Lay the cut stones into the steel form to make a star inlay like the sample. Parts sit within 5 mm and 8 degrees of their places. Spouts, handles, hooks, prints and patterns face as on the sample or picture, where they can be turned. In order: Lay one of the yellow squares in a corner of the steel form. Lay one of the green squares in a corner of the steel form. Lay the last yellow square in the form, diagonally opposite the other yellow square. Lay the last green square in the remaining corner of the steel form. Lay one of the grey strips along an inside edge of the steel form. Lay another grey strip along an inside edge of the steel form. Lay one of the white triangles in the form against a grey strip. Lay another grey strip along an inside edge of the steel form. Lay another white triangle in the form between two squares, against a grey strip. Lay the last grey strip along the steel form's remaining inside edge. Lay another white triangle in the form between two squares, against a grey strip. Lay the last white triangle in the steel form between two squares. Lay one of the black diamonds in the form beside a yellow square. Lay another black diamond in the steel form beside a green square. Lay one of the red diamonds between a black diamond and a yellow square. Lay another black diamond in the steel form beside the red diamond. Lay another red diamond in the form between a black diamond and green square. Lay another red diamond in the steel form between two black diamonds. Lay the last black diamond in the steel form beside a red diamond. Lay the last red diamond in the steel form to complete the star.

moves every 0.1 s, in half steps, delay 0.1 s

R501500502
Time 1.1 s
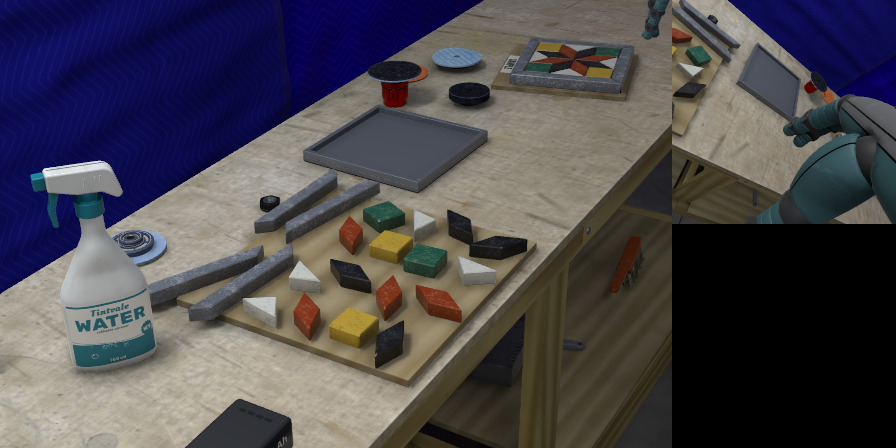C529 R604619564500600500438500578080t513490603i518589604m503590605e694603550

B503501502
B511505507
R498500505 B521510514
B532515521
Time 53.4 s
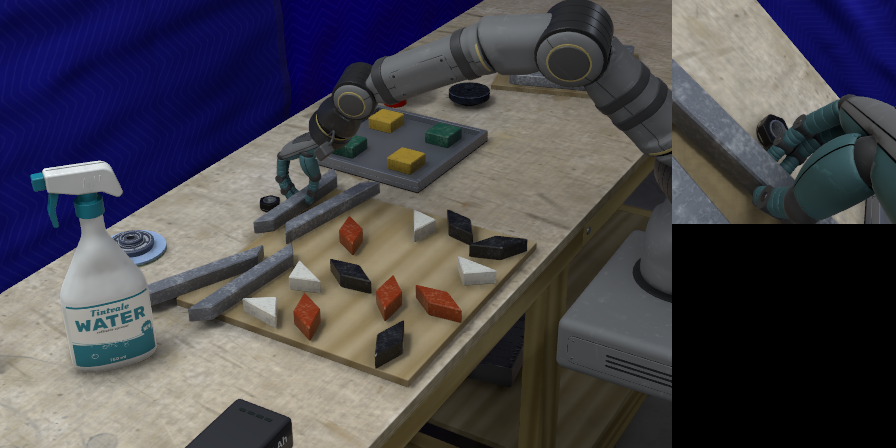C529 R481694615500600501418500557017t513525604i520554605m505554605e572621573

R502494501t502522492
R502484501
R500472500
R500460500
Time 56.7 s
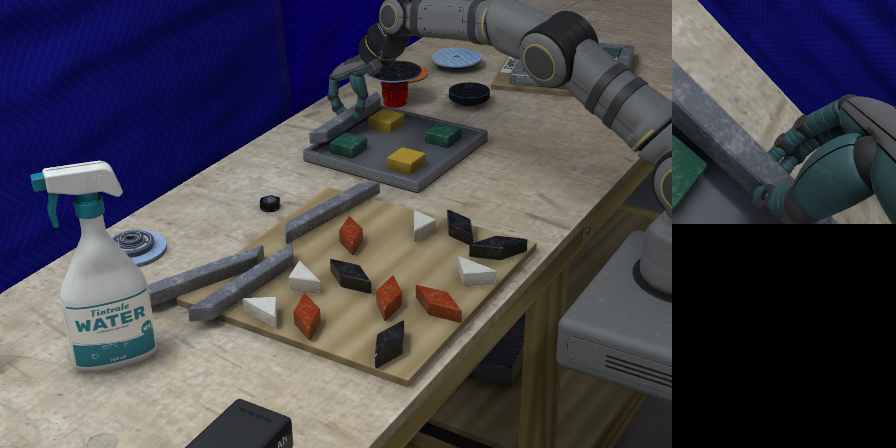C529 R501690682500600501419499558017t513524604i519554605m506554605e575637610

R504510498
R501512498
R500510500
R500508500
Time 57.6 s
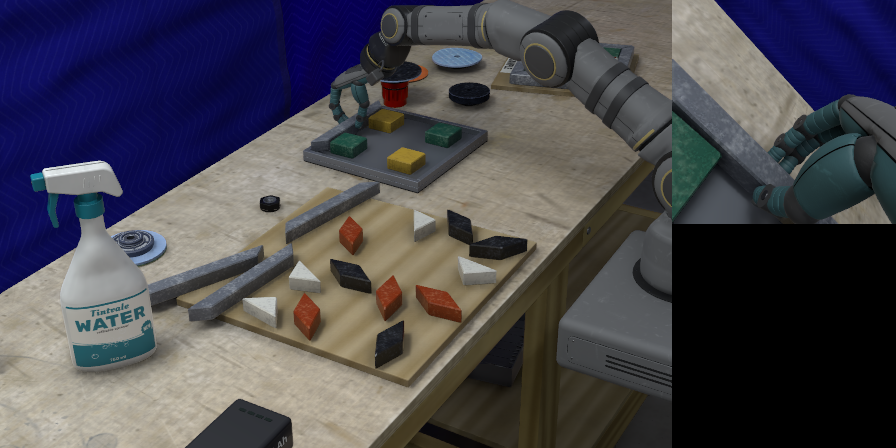C529 R501693682500600501419499558017t512524604i519554605m506554605e575637610

Rt500501500i500499500m500499500
R500502500t500499500i500501500m500501500
Rt500499500i499502500m500502500
R502498501t500499500i500502500m500502500
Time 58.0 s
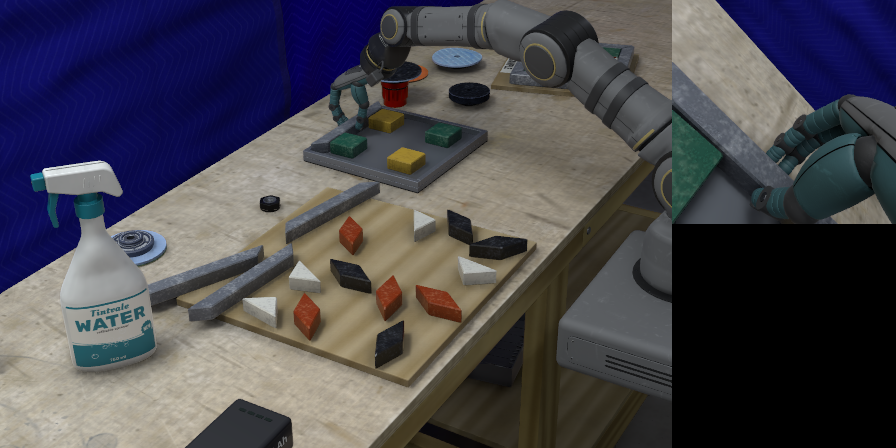C529 R501694682500600501419499558020t512522605i519555605m506555605e575637610

R502494501t500498500i500503500m500503500
R502484501t500496500i500503500m500504500
R500472497i500503500
R496460482t500498500
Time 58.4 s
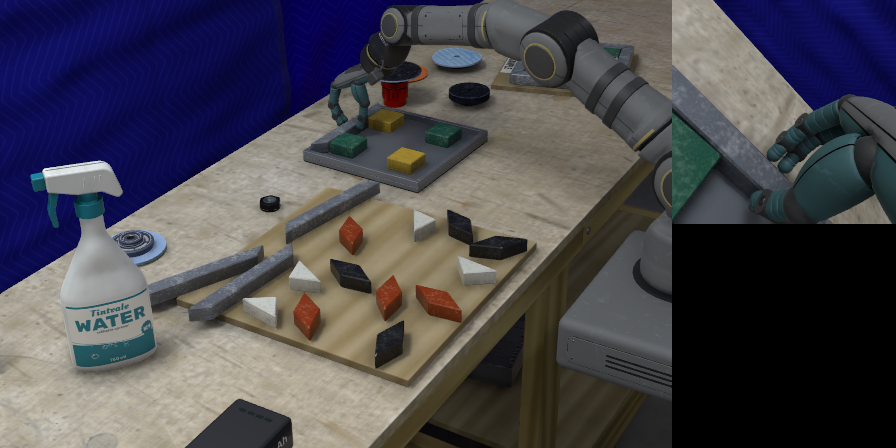C529 R501692682500600501419499558026t512519605i519558605m506559605e575637610

R489456464500502500500
R483460440i501501500
R478470419
R471482401
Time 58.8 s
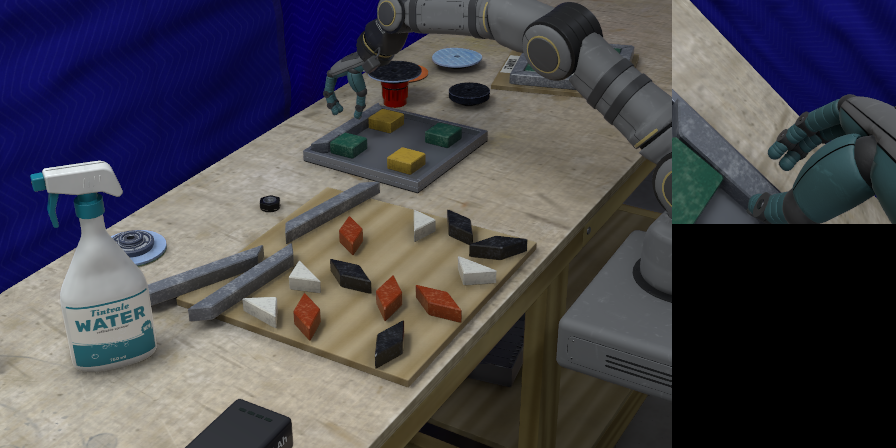C529 R498685674500600501419499559029t512518605i520560605m506560605e576629603

R468490389497502500500
R468496386
R467498383
R467500383
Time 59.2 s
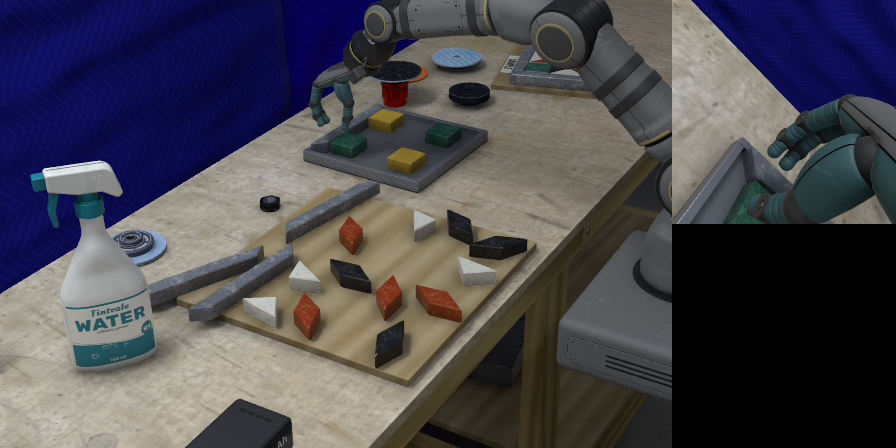C529 R492683654499600501420499560029t512518605i520560605m506560605e576622590

R467500383
R466498385500502500500
R466500385
R466498385e491500436
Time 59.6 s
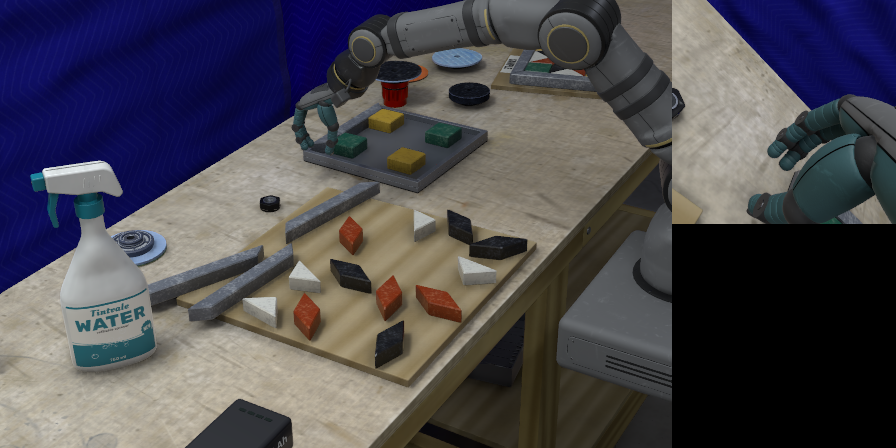C529 R486683631499600501420499560029t512518605i520560605m506560605e575619578

R466500385e491504438
R466500385498502499500
R466498385
R466498385
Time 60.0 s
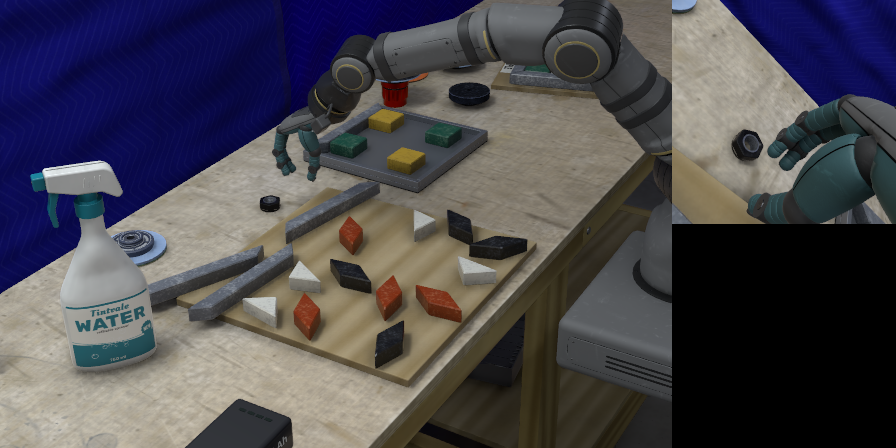C529 R480683610500600500421500561029t512518605i520560605m506560605e574620567

R467500383
R466500385500502500500
R468500386
R466504385
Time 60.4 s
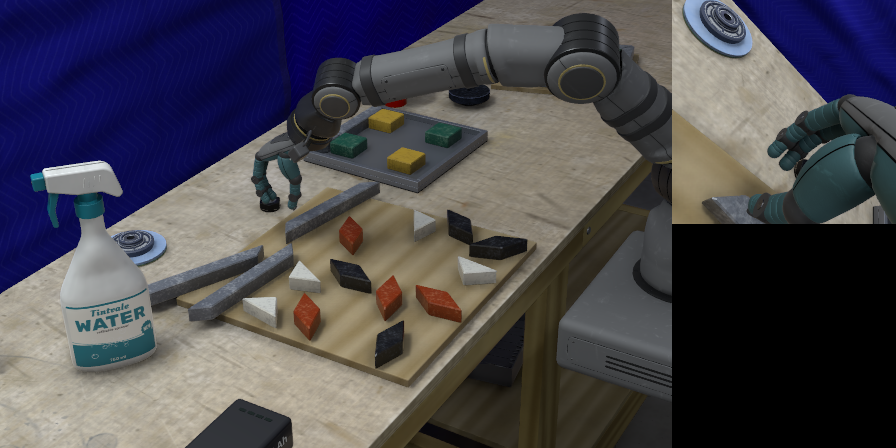C529 R473683587500600500421500562029t512518605i520560605m506560605e571624558

R468506386
R471510398
R476512412
R481510431499502502500
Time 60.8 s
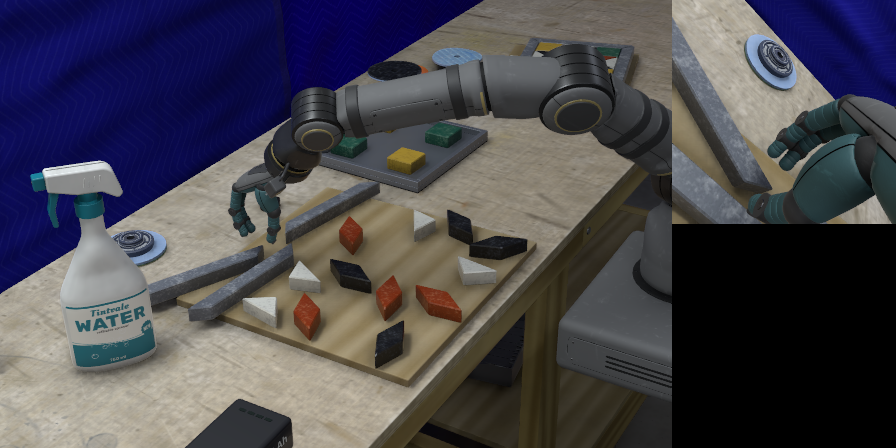C529 R467685565500600501422500562029t512518605i520560605m506560605e567632552

R485508449
R492504474
R497502490
hold
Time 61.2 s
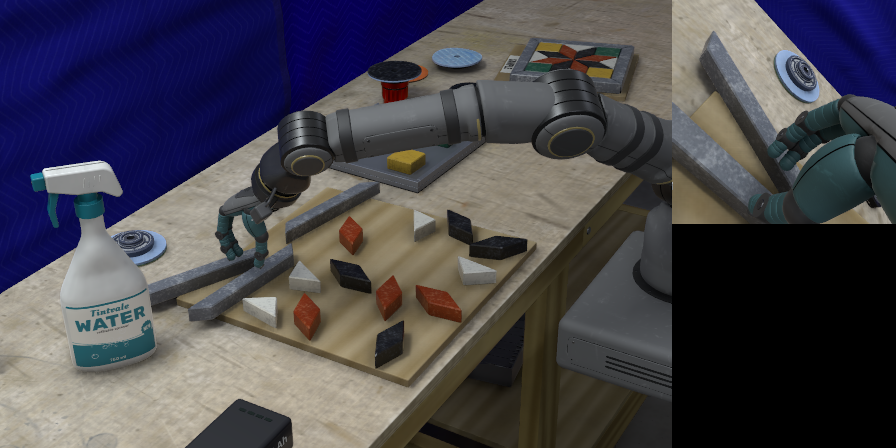C529 R465686558500600500422499563029t512518605i520560605m506560605e565635550

hold
R500512500498500499500
R500526500
R500534500
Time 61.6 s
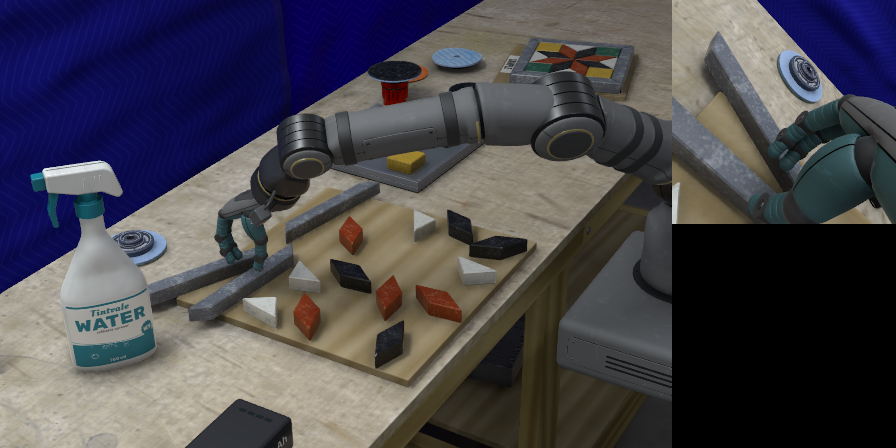C529 R465688558500600500422500563029t512518605i520560605m506560605e565636549

R502530501
R502522501
R502514501500498500500
hold
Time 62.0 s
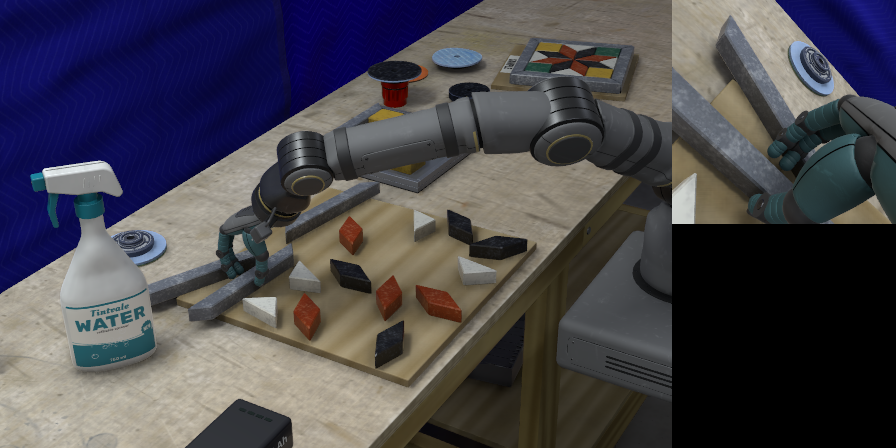C529 R465693557500600500422500563029t512518605i520560605m506560605e565637549

hold
hold
Rt501504500i500497500m500497500
Rt501506500i500495500m500495500
Rt500506500i500495500
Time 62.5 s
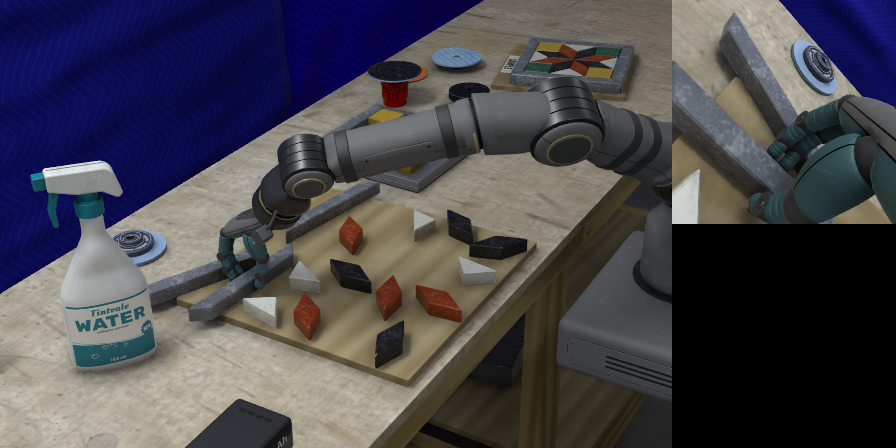C529 R465694557500600500422500562024t513521605i520558605m506557605e565637549

Rt500505500i500495500m500495500
Rt500500499i500495500m500495500
Rt500505498i499498499m499498499
Rt501515496i499495498m499495497
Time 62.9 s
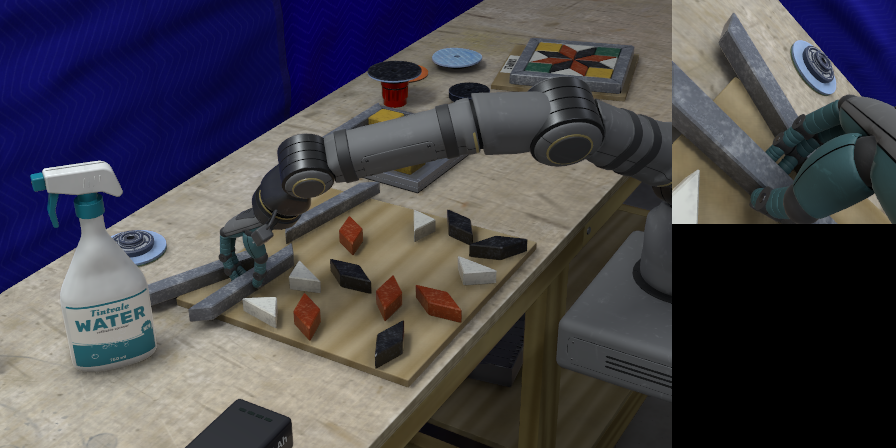C529 R465694557500600500422500562019t513521605i520554606m506554606e565637549

Rt502524492i498492497m499492496
Rt503524492i499490497m500491496
Rm500490496
Rt502522492i499489497
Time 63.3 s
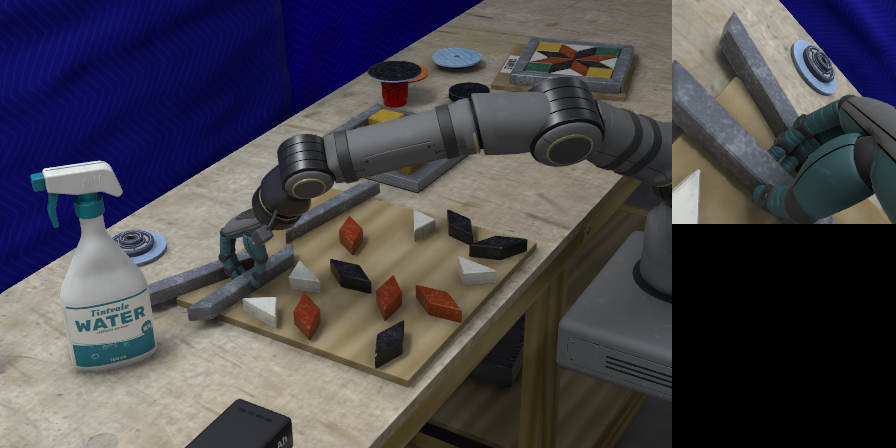C529 R465694557500600500422500562017t513525604i520554605m506554605e565637549

R500488503
R500478503
R500466503
R502460504500502500500
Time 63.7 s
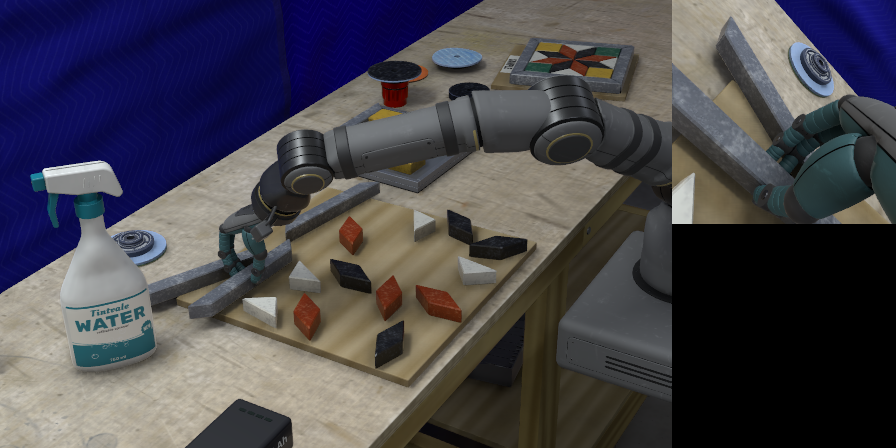C529 R465691558500600500422500562017t512525604i521554605m506554605e565636549

R510456517500506500500
R521460536500512500500
R535468561500520500500
R543476579500526500500
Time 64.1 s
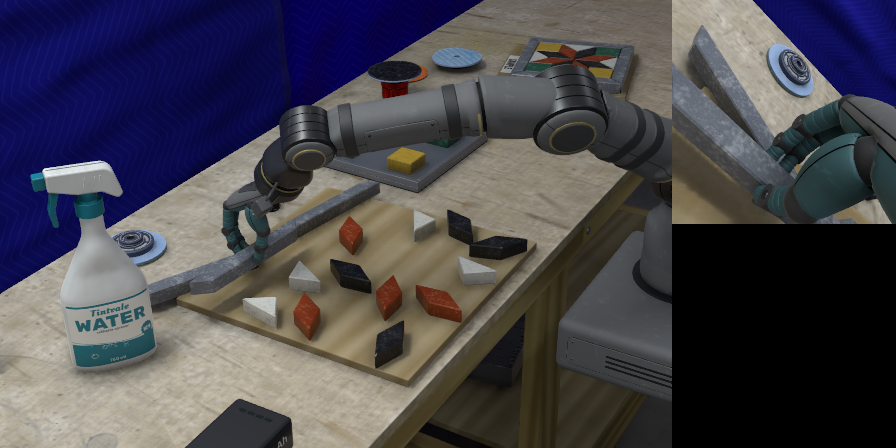C529 R468684563500600500426500567017t512525604i521554605m506554605e567632550

R552484598500532500500
R556492609500536500500
R561496615500538500500e522472507
R561498615501538498500
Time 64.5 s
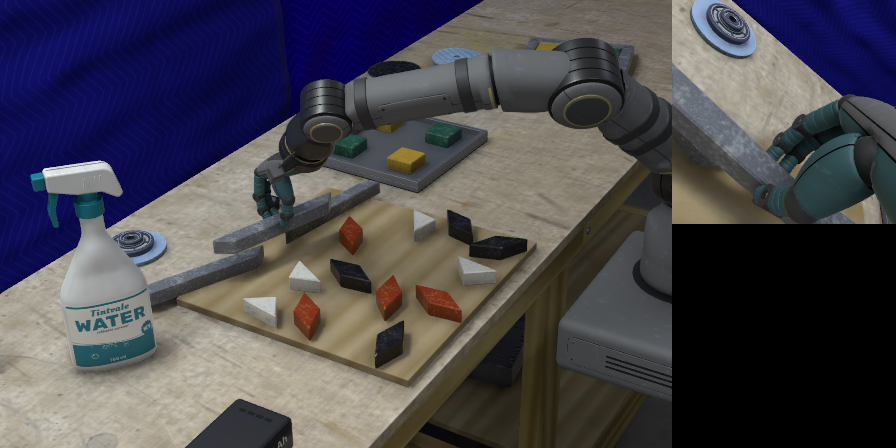C529 R478682582500600499443500582017t512525604i521554605m506554605e572625553

R562498614501538498500
R561498615500538500500
R561498615500538500500
R561496615500538500500
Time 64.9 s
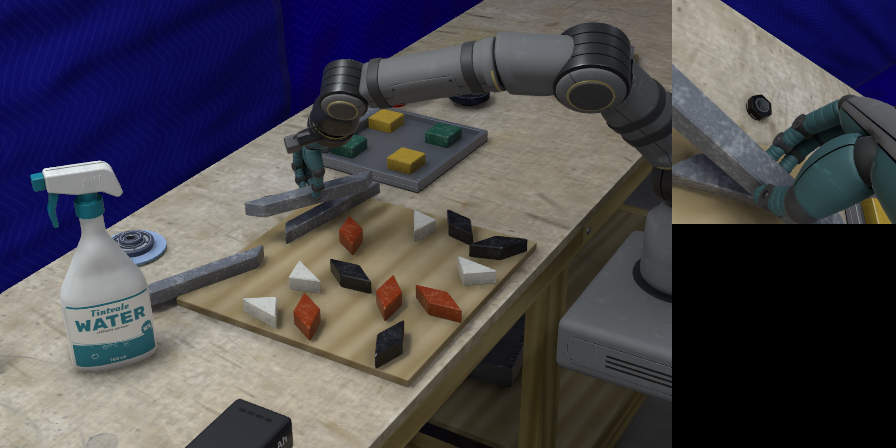C529 R489682604500600499465501593017t512525604i521554605m506554605e574622556

R562496614501538498500
R561498613501538498500
R560498614500538500500
R560498614500538500500
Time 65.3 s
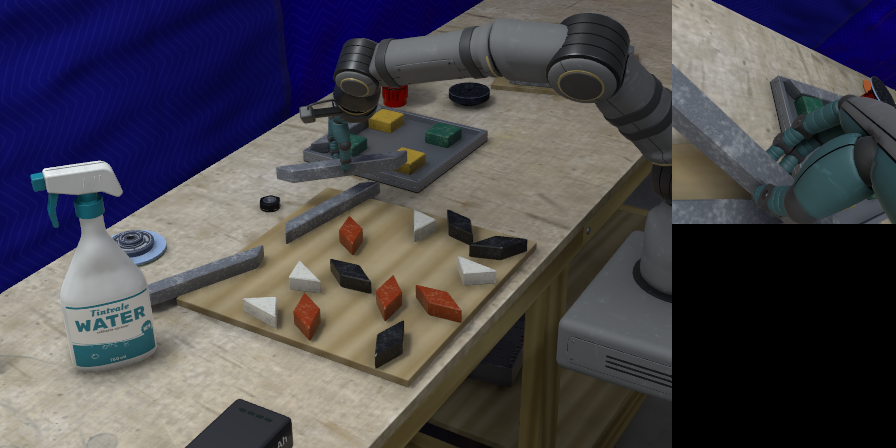C529 R500682625500600499489501599017t512525604i521554605m506554605e573621561

R561498615502538501500
R562498614502538501500t504522492i498489496m499489495
R562498614500538500500
R561496615500538500500
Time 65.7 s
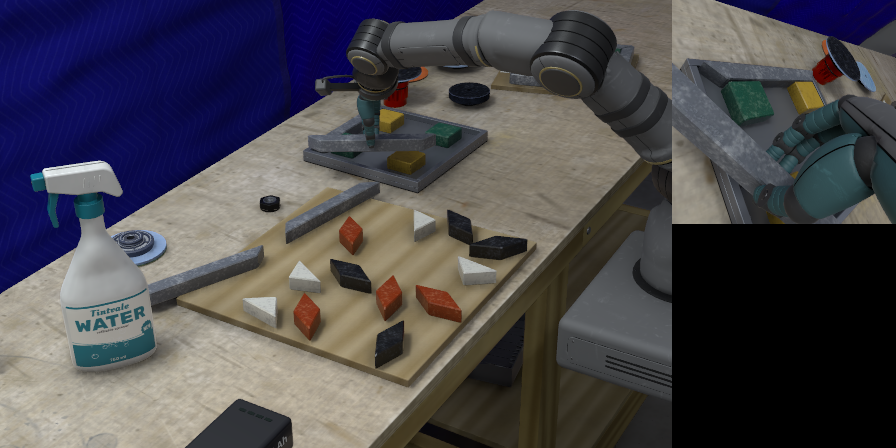C529 R512682646500600500514500599017t513525604i520554605m506554605e570624569

R561498615501538498500
R561500613501538498500
R561504613500538500500
R559508611500538500500
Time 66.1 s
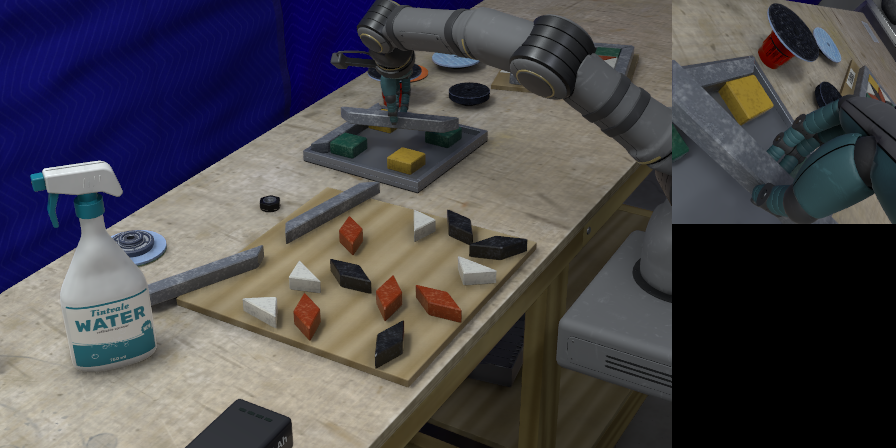C529 R523683668500600500538500593017t513525604i520554605m506554605e566630582

R555512603502534501500
R549514589502528501500
R537512567502522501500
R527508550500516500500
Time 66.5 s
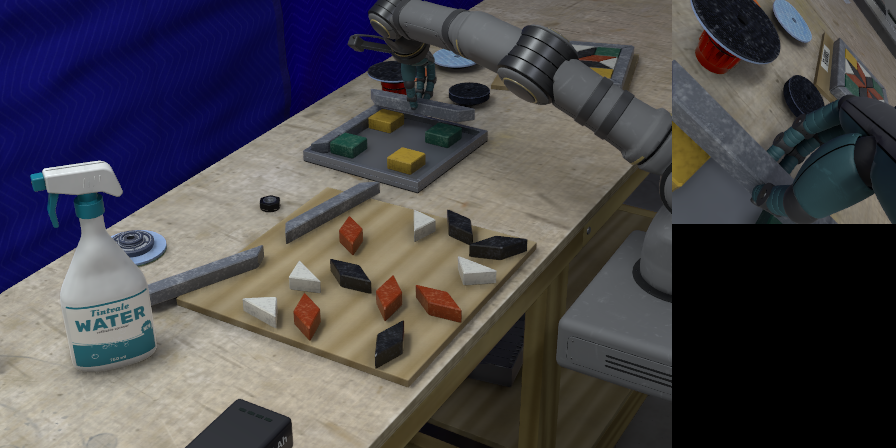C529 R532685685500600500555500583017t514525604i520554605m506554605e566638597

R514504528500510500500
hold
R502498501
hold
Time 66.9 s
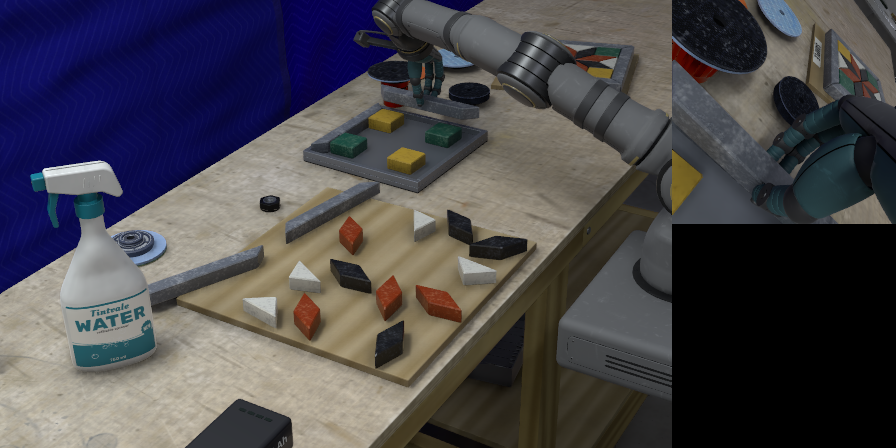C529 R534686688500600500559500581017t514525604i520554605m506554605e566641601

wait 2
Rt502522492m499490496
hold
R501496498
hold
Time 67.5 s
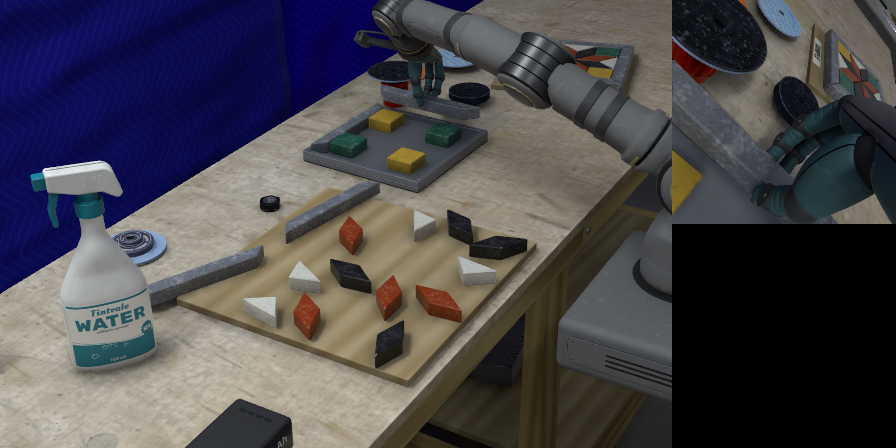C529 R534686688500600500559500581017t513525604i520554605m506554605e566641601

hold
hold
R501508498
R501516496500498500500
R501518496
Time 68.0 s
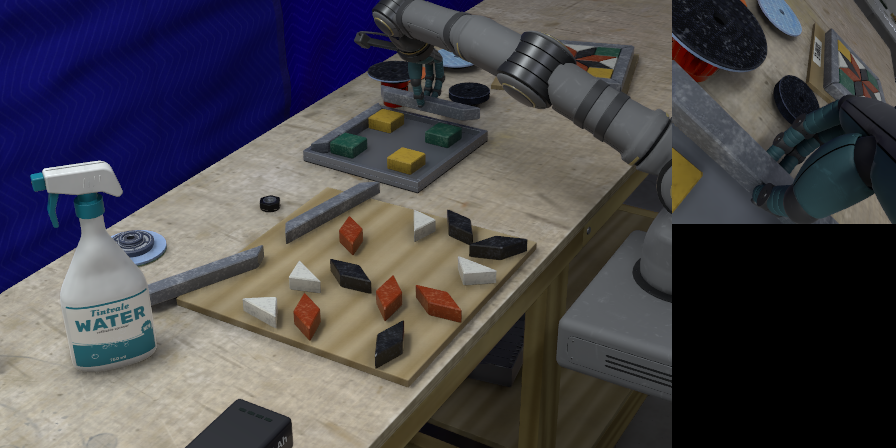C529 R534688688500600500559500581017t513525604i520554605m506554605e566641600

R500514497
R498510499
R498510499
R500512497
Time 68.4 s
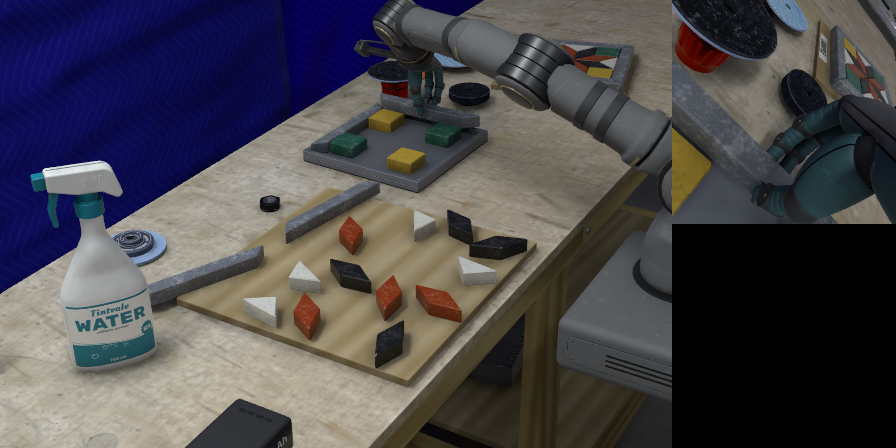C529 R534690687500600500558500581017t513525604i520554605m506554605e565641600

R501512498
R500510500
R500508500
hold
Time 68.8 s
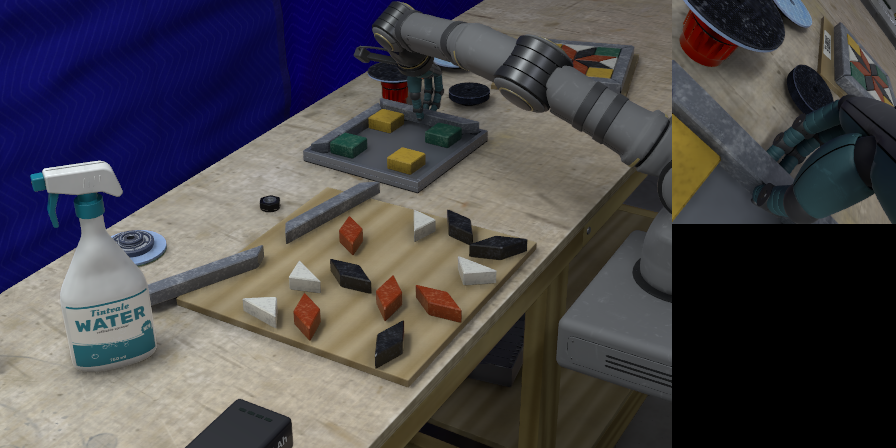C529 R534693687500600500558500581017t513525604i520554605m506554605e565642599

hold
hold
R502502501t501517494i498492497m499492497
Rt500506498i499497499m500497499
Rt500499500i500501500m500501500
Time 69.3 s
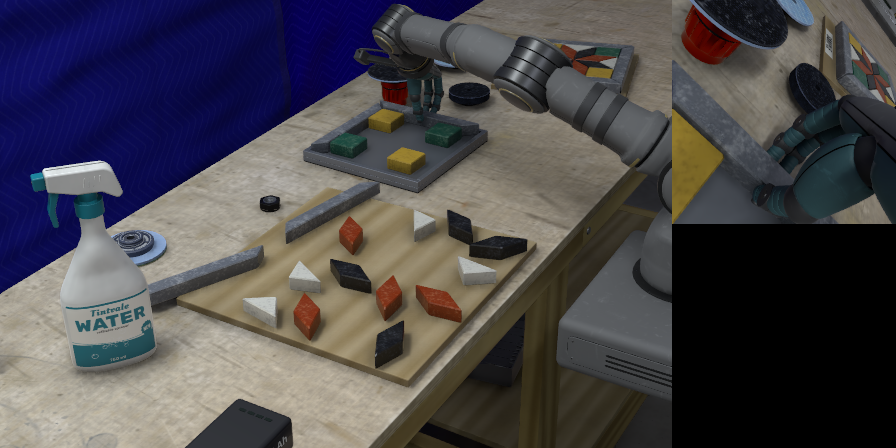C529 R534694687500600500558500581018t513524604i520554605m506554605e565642599

R500500500t500499500m500501500
R500498500t500499500i501502500m500502500
R500494500t500498500i500502500m500502500
R502482501t501495500i500506500m500505500
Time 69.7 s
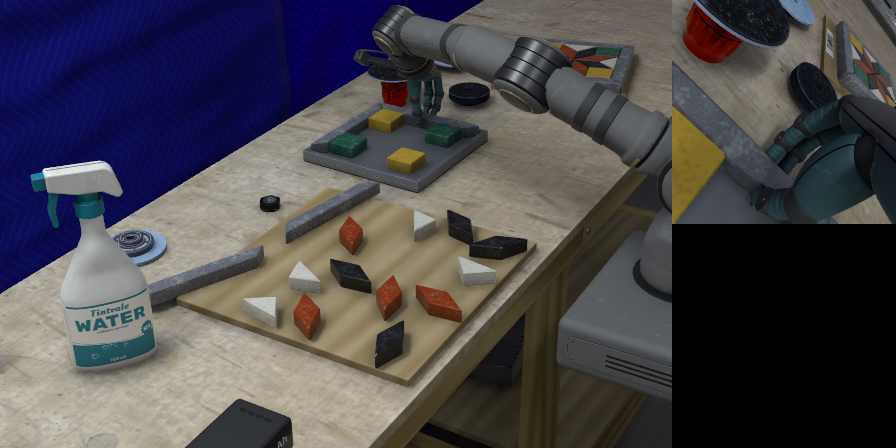C529 R533693687500600500558500581023t513521605i520557605m506557605e565642599

R502470497t500491500i500508500m500508500
R503462482t500493500i500507500
R503458462
R502460437m499502500
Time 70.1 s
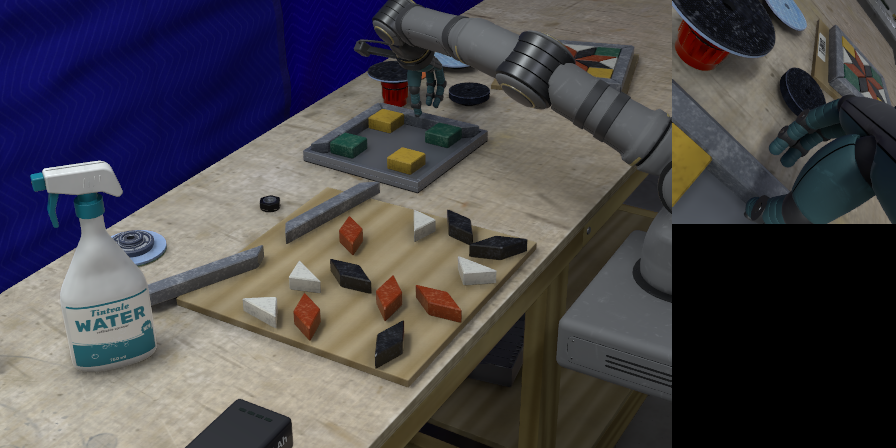C529 R534687684500600500558500581037t513514605i520564605m506564605e565638596

R505468416500502500500e501450416
R505482396
R506492385500504500500
R507498380
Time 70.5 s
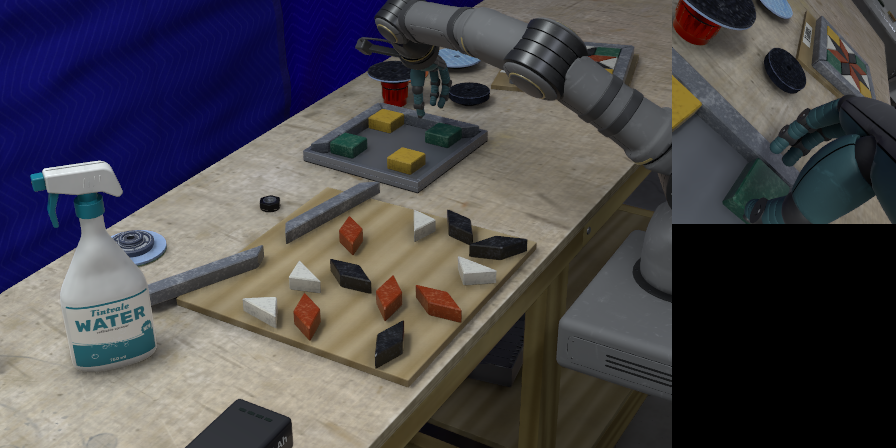C529 R534683666499600500559500581038t513514605i520565605m505565605e567628579

R508498379
R507500380500504497500
R507500380
R507500380498504499500
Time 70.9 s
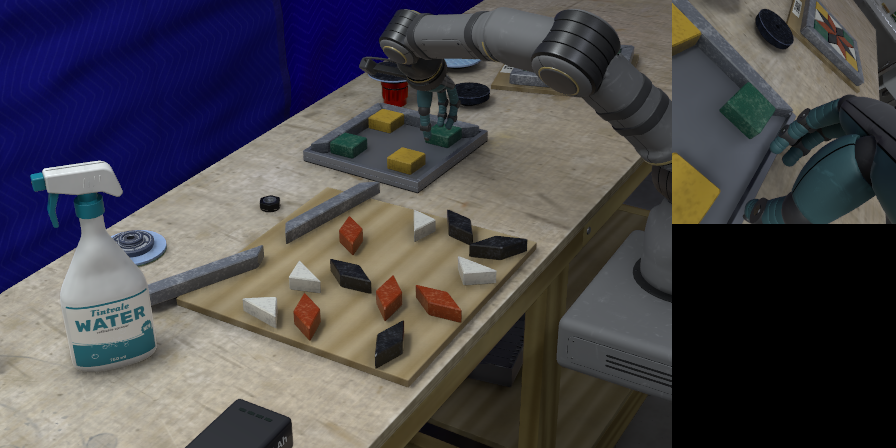C529 R536683643500600501560500580039t513514605i520565605m505565605e573621563

R505500379
R506500378498504499500
R505500379
R507498380498504499500
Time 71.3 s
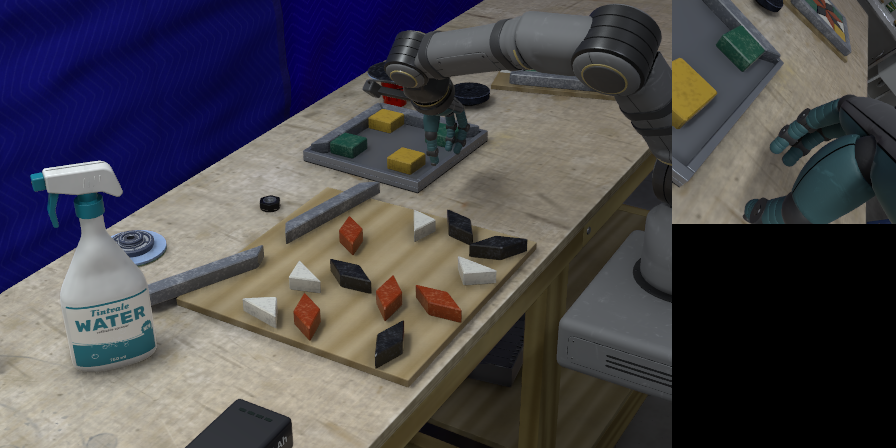C529 R537683620500600500562500579039t513514605i520565605m505565605e583616552

R507498380
R505498379500504500500
R505500379
R505500379498504499500
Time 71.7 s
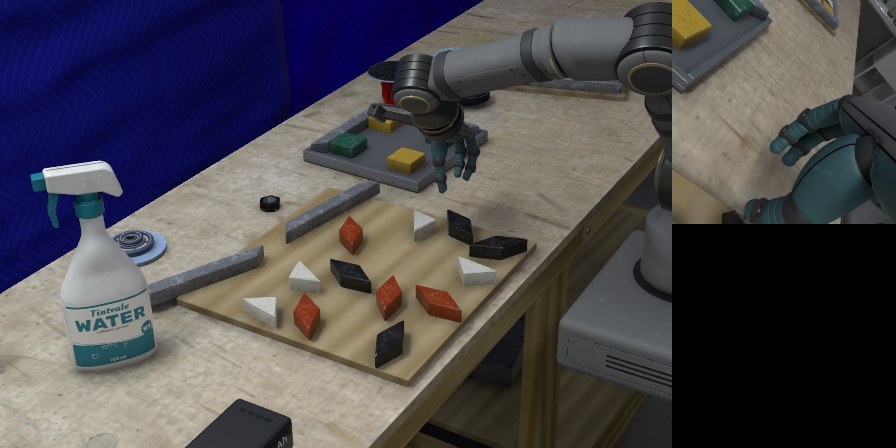C529 R538683598499600501563500578039t513514605i520565605m505565605e593614545

R505500379498504499500
R505502379
R506506382500504500500
R504510394
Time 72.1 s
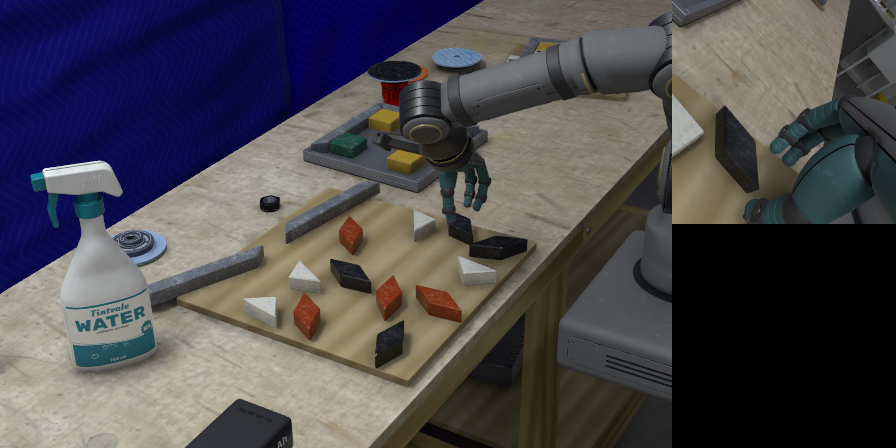C529 R539684575499600501565500576039t513514605i520565605m505565605e598615539

R504512408
R501510428498502499500
R502508447
R502504471
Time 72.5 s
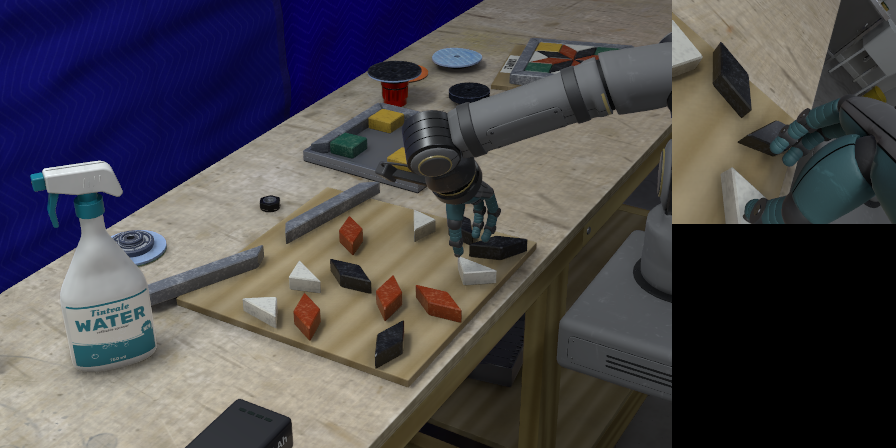C529 R540686560500600501566500575039t513514605i520565605m505565605e600617535

hold
hold
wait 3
R499498504
R498498506
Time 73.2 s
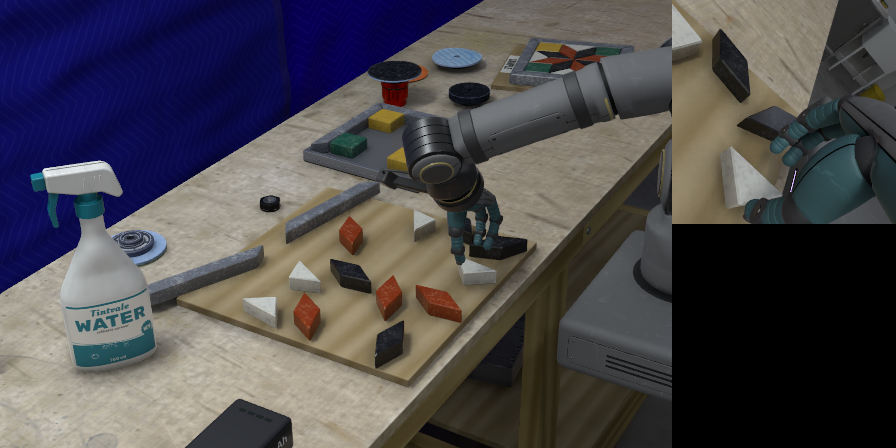C529 R540686558500600500566500575039t513514605i520565605m505565605e600617534

hold
hold
R500500503
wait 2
R502514501
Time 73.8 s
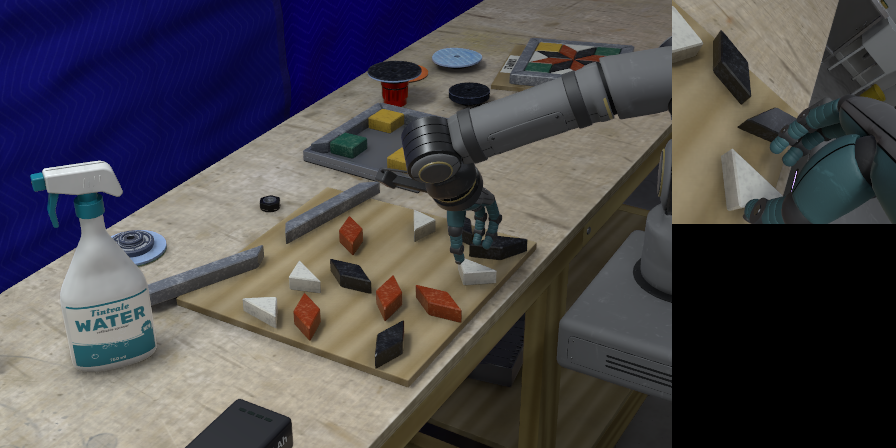C529 R540686559500600500566500575039t513514605i520565605m505565605e600617534

R500528500
R500534500
R500532500
R500524503
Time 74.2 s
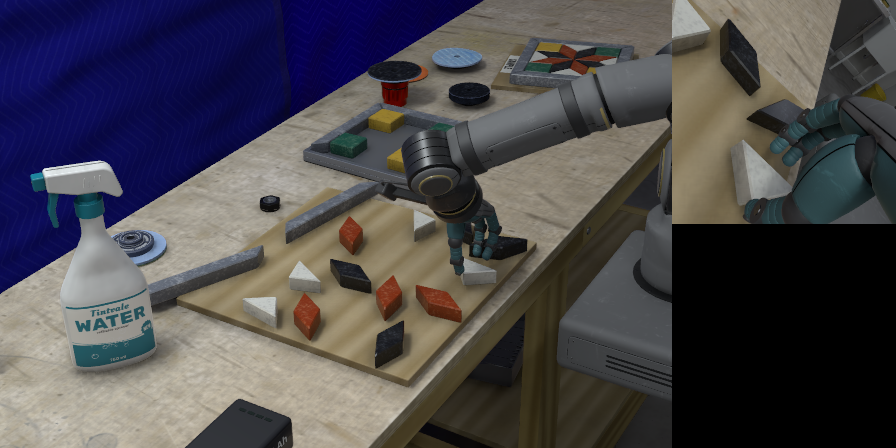C529 R540692558500600500566500575039t513514605i520565605m505565605e598619533

R500516503
hold
hold
hold
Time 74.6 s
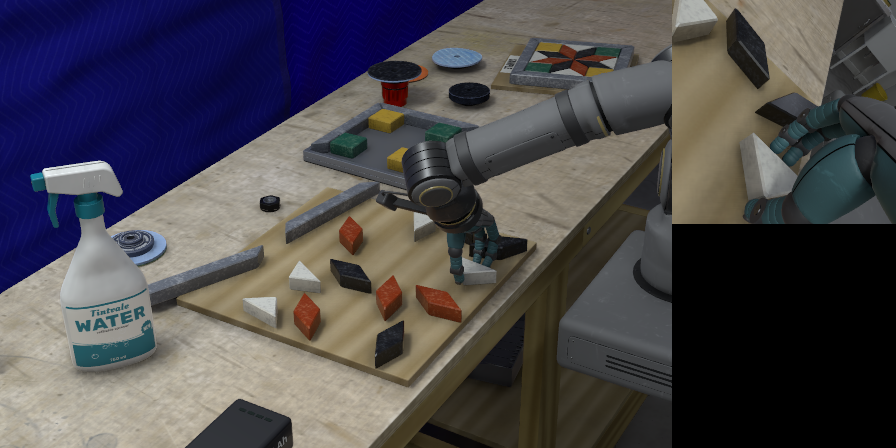C529 R540694558500600500566500575039t513514605i520565605m505565605e598620532

Rt500503500i500497500m500497500
Rt500506500i500495500m500495500
Ri500495500m500495500
Rt500505500i500495500m500495500
Rt500502500i500495500m500495500
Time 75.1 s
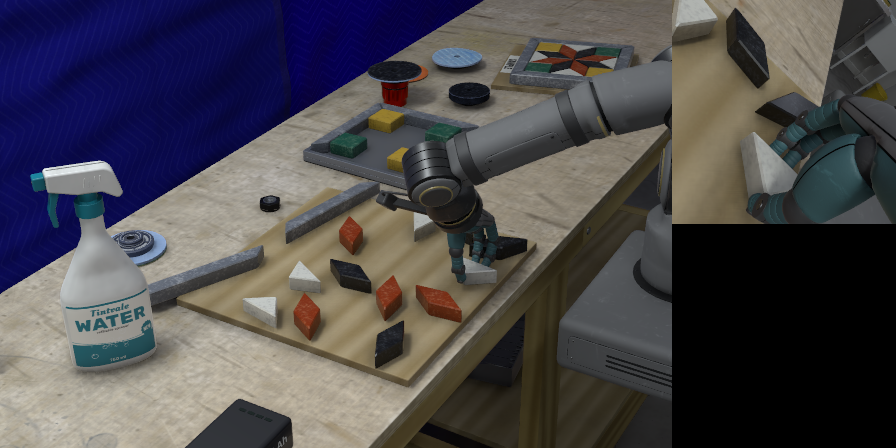C529 R540694558500600500566500575029t513518605i520560605m505560606e598620532

Ri500499500m500499500
Rt500507498i499498499m500498498
Rt501513497i499496499m500496498
Rt501513497i499495499m500495498
Ri499494499m500494499
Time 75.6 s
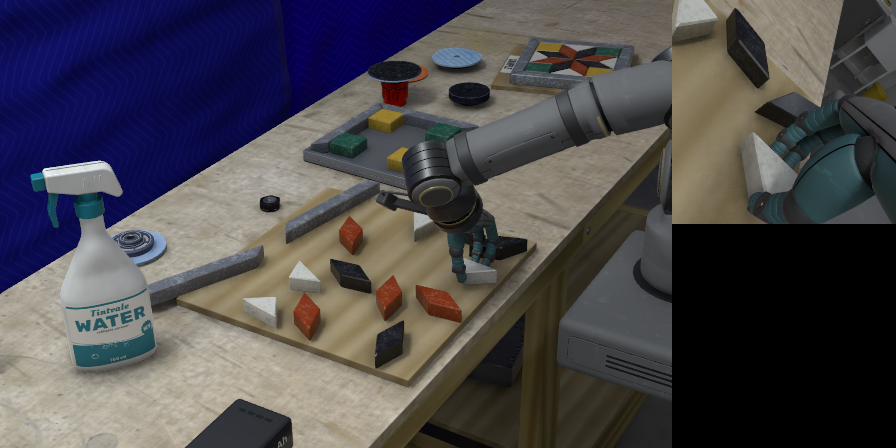C529 R540694558500600500566500575027t513520604i520560605m505560605e598620532

R500498503m500494498
R500490503
R500480503
R500468503e509494504
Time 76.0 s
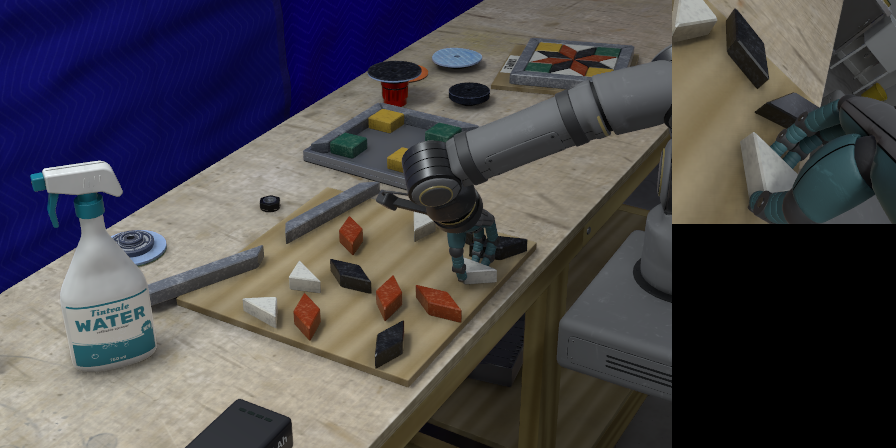C529 R540693558500600500566500575027t513520604i520559605m505559605e598619533

R501462506
R504460521
R510464540
R518470566
